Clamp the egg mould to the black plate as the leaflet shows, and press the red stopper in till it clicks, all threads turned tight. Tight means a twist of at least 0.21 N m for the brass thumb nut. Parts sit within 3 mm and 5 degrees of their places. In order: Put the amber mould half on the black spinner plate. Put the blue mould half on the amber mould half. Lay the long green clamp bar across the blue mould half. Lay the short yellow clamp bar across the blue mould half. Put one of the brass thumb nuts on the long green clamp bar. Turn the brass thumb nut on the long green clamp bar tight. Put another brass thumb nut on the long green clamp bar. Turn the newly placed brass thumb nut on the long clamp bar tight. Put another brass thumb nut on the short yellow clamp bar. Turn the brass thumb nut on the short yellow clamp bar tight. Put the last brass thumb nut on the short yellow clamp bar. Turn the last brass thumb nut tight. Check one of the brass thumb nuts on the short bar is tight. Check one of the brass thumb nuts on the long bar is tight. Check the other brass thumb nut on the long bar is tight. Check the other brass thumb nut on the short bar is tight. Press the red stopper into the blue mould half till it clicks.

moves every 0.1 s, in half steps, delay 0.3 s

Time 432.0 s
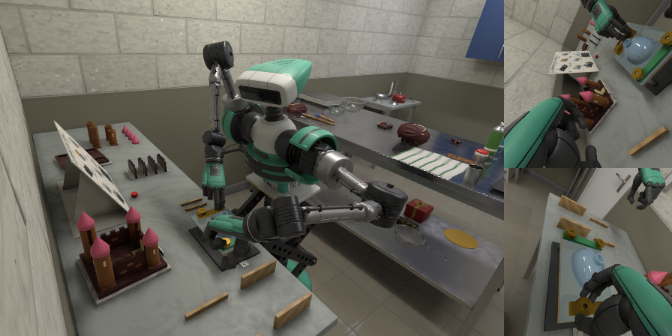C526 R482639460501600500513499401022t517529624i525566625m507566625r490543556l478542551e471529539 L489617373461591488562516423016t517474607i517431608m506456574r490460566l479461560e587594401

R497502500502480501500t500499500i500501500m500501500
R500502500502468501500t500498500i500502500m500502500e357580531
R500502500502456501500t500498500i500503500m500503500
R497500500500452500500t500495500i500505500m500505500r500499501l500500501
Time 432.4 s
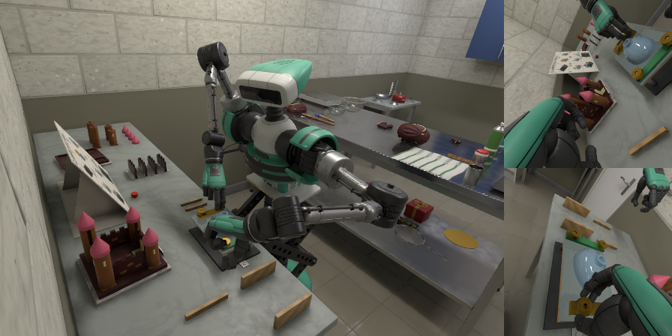C526 R482639460500600500519500402025t517528624i524567625m507567626r490543556l478542551e466531540 L489617372461591488562517423016t517474607i517431608m506456574r490460566l479461560e588594401

R499500502500450500500t499496500i500503500r500498503l501498503
R502500501501436498500r500499503l501497504e433610503
R503500500501422498500t499498500r500499506l500499504
R500500497501410498500t499499500i499500500r500499505l500500503e470594463
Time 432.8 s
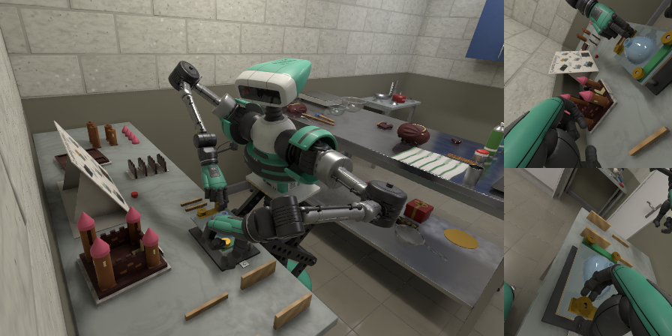C526 R481639460499600500548501413033t517524624i524571625m507571626r490543557l478542552e437552547 L489617373461591488562516423016t517474607i517431608m506456574r490460566l479461560e588594401

R497500498501404498500r500500504l500500503
R500500497501400498500r500500502e504556431
R501500498502398501500r500500502l500500502
R501500498502398501500e529524417
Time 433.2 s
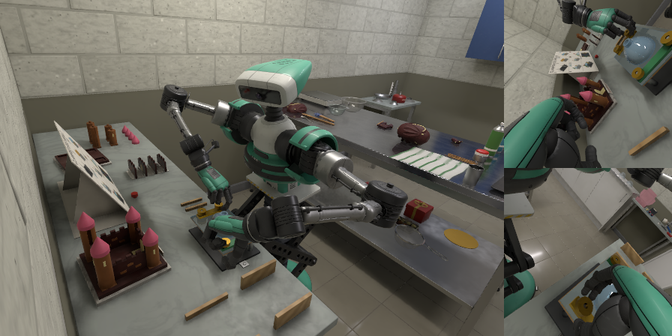C526 R480639459499600500589501454036t516522624i524572625m507573626r490541563l478540557e426574544 L489617373461591488562516423016t517474607i517431608m506456574r490460566l479461560e588594401

R498500499503400500500
R498500499503400500500l501499501e545508419
R498500499502400501500
R500500497500400503500e551498431
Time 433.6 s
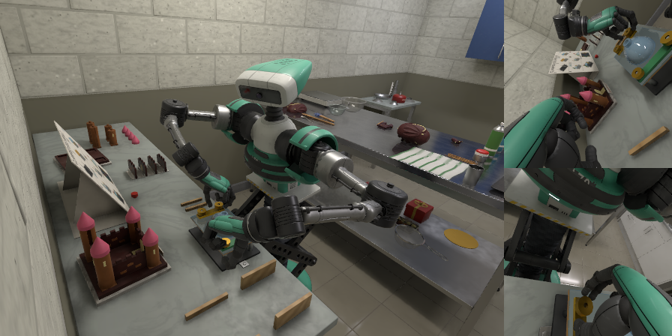C526 R480639459499600500596501528036t516522624i523572625m507573626r490541565l478540559e429583528 L489617373461591488562516423016t517474607i517431608m506456574r490460566l479461560e588593401

R501500498502400504500
R500500500502400504500e547492450
R497500500500400503500e540478467
R497500500500426503500
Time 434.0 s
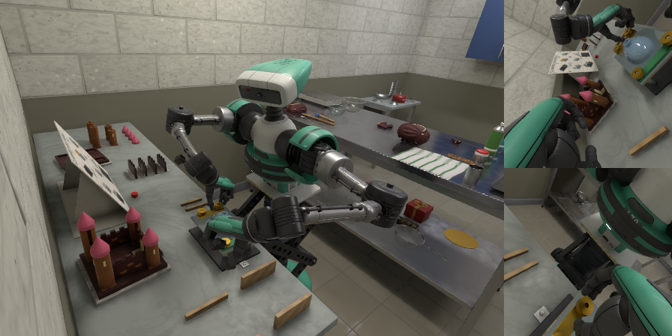C526 R480639459500600500552500585036t515522624i523572625m507573626r490541566l479539560e438585512 L489617373461591488562516423016t517474607i517431608m506456574r490460566l479461560e588593401

R500498500500466503500
hold
hold
hold
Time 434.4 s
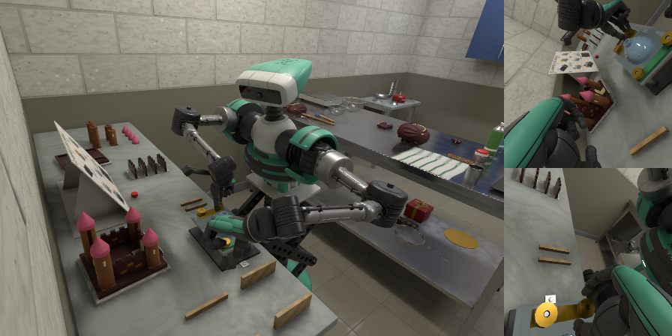C526 R480639459500600500494500600036t515522624i523572625m507573626r490541566l479539560e446583505 L489617373461591488562516423016t517474607i517431608m506456574r490460566l479461560e588593401

Rm500499499
R502500501500504500500t500505500i500495500m500493499
R500500500500506500500t500511500i500489500m500488500
R497500500500506500500t500511500i500489500m500492500e500496500
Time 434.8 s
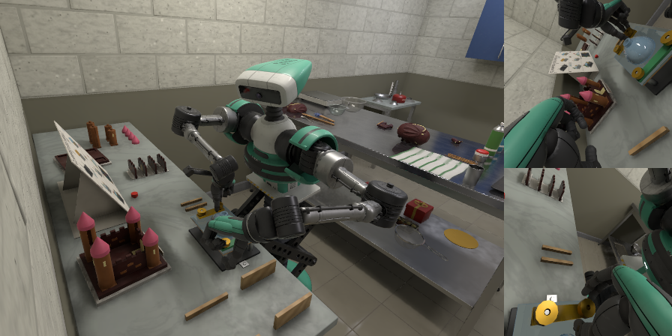C526 R480639459499600500493500600036t515522624i523572625m507573626r490541566l479539560e447583504 L489617372461591488562516423016t517474607i517431608m506456574r490460566l479461560e588593401

R498502499500508500500i500496500m500499499e500496500
R500502497499514502500t500501499i500501499m499497498l500500499e498498503
R498502499499526502500t501508497i499499498m499493497r500500497l500500498
R500502500497556500500t501513495i499494497m499489496l501500497
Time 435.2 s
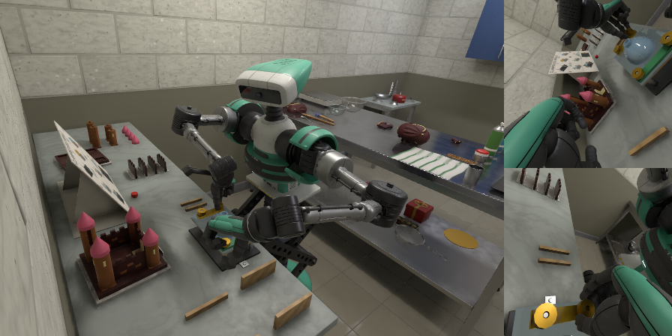C526 R480639459499600501497499600022t515529625i524563626m507568627r490541566l479539560e446583504 L489617373461591488562516423016t517474607i517431608m506456574r490460566l479461560e588593401

R500502500497588500500t501512496i499494498r500500497e466506532
R500500500497602500500i499493499m500488497r500500497l501501497
R501500498497606500500e451502556
R500502497497606500500m500487496r500500497l500500498e449496569
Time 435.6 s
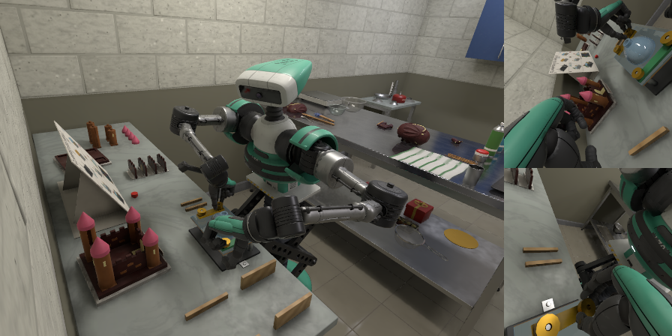C526 R480640459498600500528500596020t516532623i524564624m506569625r490541563l479539557e444583506 L489617373461591488562516423016t517474607i517431608m506456574r490460566l479461560e588593401

R498502496497606500500t499511497r499500497l500500498
R499502494496608499500e454484588
R498502493494608501500r500501497l500501498
R496502495496608502500e474468585
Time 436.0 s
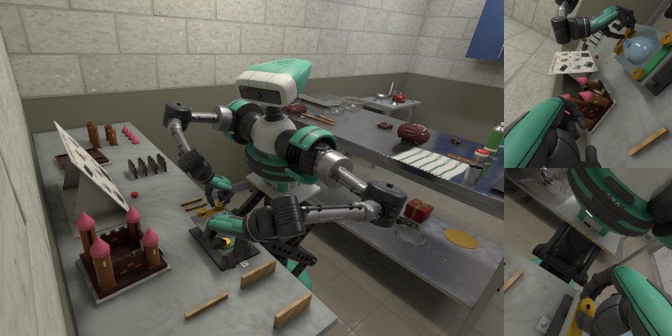C526 R480639460498600501587501549020t517532623i524564625m507570626r491541560l479539554e434583518 L489617373461591488562516423016t517474607i517431608m506456574r490460566l479461560e587594401

R495504494496608502500e485452581
R493504492496608502500t497511497m499489497r499501499l500501499e503432570
R492504494496604502500e525404554
R489502494496592502500e547388530
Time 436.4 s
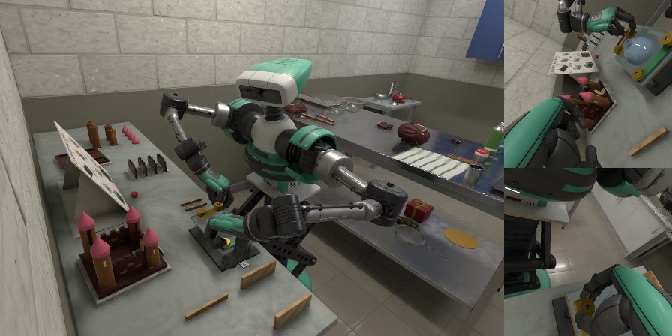C526 R481639460499600501596502473020t518531623i524564625m507569625r490541557l479540552e427579536 L489617373461591488562516423016t517474607i517431608m506456574r490460566l479461560e588593401

R489502494496580502500e579372504
R486504495498570503500t495512496r500501499l500501499e619358481
R485502496499556502500e634374471
R484502498499542502500e630408470
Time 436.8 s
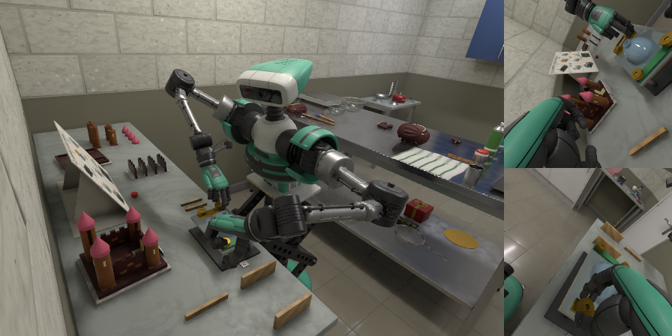C526 R482639460499600501555501417020t518531624i524564625m506568626r490542556l478541551e432560547 L490617373461591488562516423016t517474607i517431608m506456574r490460566l479461560e588593401

R482502497499534502500
R481502498500526503500t493513496m500491497
hold
R481502498500506503500t498513496
